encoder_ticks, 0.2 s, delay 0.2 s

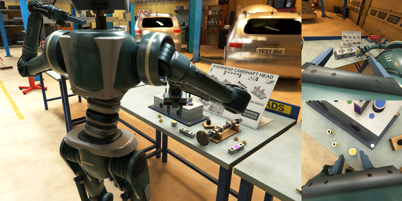R joints 36 55 -63 132 -140 80 48, 365 -167 82, 34 14 -93, 37 -93 -1, 48. L joints 16 66 61 133 -48 88 7, 238 270 532, 55 -77 -31, -81 -58 0, 110. Torso joints 489. Base. Camera -661 -530 554, 84 41 -35, 43 -90 -1
2461,2669,1328,3555,455,2954,2598,48,2233,2799,2745,3556,1507,3047,2131,110,489,0,0,2048

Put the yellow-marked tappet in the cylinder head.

2447,2664,1320,3543,434,2944,2605,48,2233,2799,2745,3557,1506,3047,2131,110,489,0,0,2048
